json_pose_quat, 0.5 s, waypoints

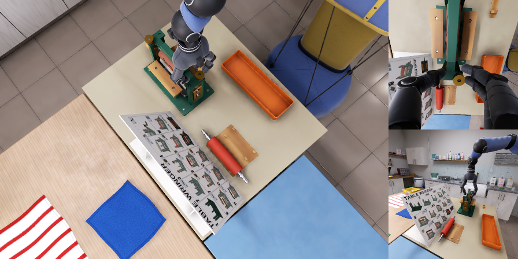R 762 -271 210, -1 0 -100, -98 19 1, 39, tips 0 -29 177, 15 28 178, -15 38 180. Base. Camera 1065 19 1107, -18 -18 -97, -63 77 -3
{"arm": {"position": [0.762, -0.271, 0.210], "rotation": [0.004, 0.635, -0.772, -0.004], "gripper": 0.039, "thumb": [0.000, -0.029, 0.177], "index": [0.015, 0.028, 0.178], "middle": [-0.015, 0.038, 0.180]}, "base": [0.000, 0.000, 0.000]}

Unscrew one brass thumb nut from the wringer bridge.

{"arm": {"position": [0.736, -0.238, 0.209], "rotation": [0.003, 0.638, -0.770, 0.000], "gripper": 0.033, "thumb": [0.000, -0.028, 0.177], "index": [0.015, 0.027, 0.177], "middle": [-0.015, 0.026, 0.179]}, "base": [0.000, -0.001, 0.000]}
